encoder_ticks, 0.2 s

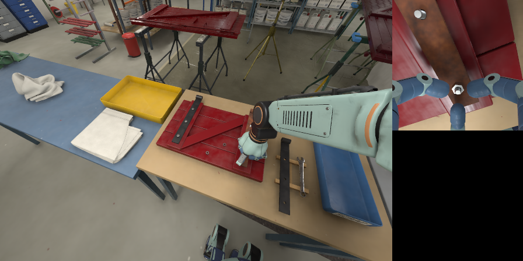R joints -27 10 117 -6 45 167, 347 181 57, -1 -1 -100, -72 -69 1, 24, tips 0 -19 132, 18 10 132, -18 11 132. Torso joints 224. Base. Camera 40 244 582, 52 27 -81, 46 -89 0
1741,2165,3374,1977,2565,3952,24,0,-19,132,18,10,132,-18,11,132,224,0,0,2048

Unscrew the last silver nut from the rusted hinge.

1742,2174,3380,1975,2548,3958,17,0,-16,132,14,8,132,-14,7,132,224,0,0,2048
